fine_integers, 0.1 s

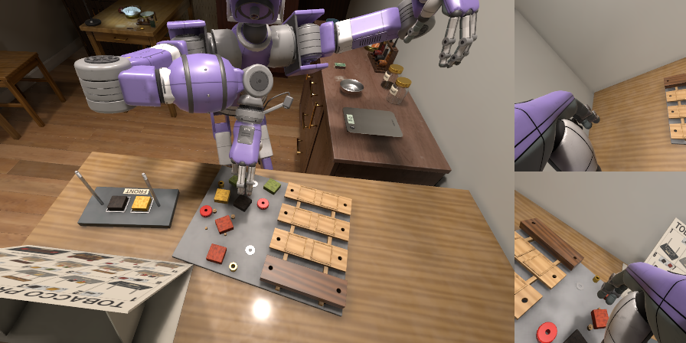R 461 -112 957, 0 0 -100, 89 -46 0, 84, tips 14 -3 124, 24 96 125, 7 96 125, -10 40 66. L 419 300 1215, 0 0 -100, -100 0 0, 96, tips 15 12 123, 21 -106 124, 4 -106 125, -13 -107 122. Base. Camera 837 -228 1438, -61 22 -76, 29 96 4
46092,-11211,95713,26855,16270,-41,8366,1441,-291,12449,2380,9598,12522,679,9551,12550,-994,3994,6568,41890,29973,121494,-22221,22184,19,9600,1506,1200,12308,2108,-10566,12423,399,-10620,12530,-1252,-10688,12155,0,0,0

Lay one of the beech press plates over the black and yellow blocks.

47234,-6184,94113,27160,15814,88,8323,1447,-282,12452,2371,9567,12509,677,9569,12550,-996,3994,6578,41895,30010,121486,-22228,22194,4,9600,1506,1200,12308,2107,-10566,12423,399,-10620,12530,-1252,-10688,12155,-17,-4,0
